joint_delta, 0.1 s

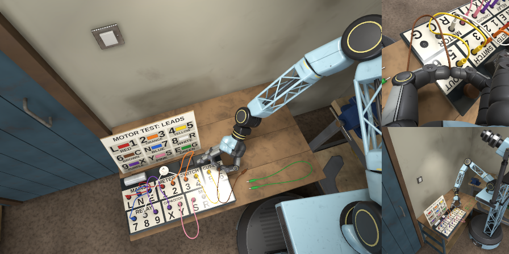R joints 8 64 41 121 9 27 -49, 375 377 96, -53 49 -69, 54 83 17, 0, tips 0 -4 155, 30 107 171, 0 18 156, -30 94 176. Torso joints 523. Camera 108 483 1172, 42 0 -91, -14 -99 -6

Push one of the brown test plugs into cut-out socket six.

R490516491491498494501500t500504499i500500500m500489500r500500500 T498
